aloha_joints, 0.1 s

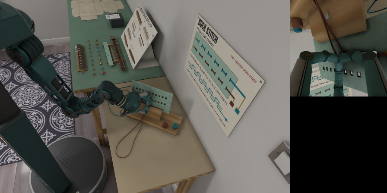R joints 68 16 125 5 -93 -77, 369 -411 144, 87 -30 -38, 49 63 60, 1, tips 0 -10 135, 9 5 136, -5 3 137. Torso joints 581. Base. Camera -194 -753 889, 56 37 -74, 59 -81 4
[1.178, 0.273, 2.176, 0.085, -1.631, -1.346, 0.01, 0.000, -0.010, 0.135, 0.009, 0.005, 0.136, -0.005, 0.003, 0.137, 0.581, 0.000, 0.000, 0.000]

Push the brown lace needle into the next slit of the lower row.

[1.173, 0.273, 2.177, 0.080, -1.632, -1.340, 0.10, 0.000, -0.016, 0.136, 0.015, 0.008, 0.136, -0.014, 0.008, 0.136, 0.581, 0.000, 0.000, 0.000]
